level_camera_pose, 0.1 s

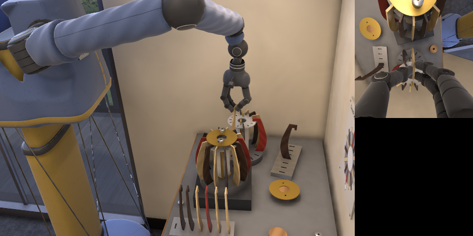R 172 761 1354, -5 100 5, -88 -7 47, 0, tips 0 -11 176, 15 9 177, -15 9 178. Base. Camera 1071, -5 51 86, 100 10 0
R543690588495600505412493547000t500500500i500500500m500500500 B500500500

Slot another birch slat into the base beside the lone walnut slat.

R544699590496600505412494547000t500528484i500479490m500477488
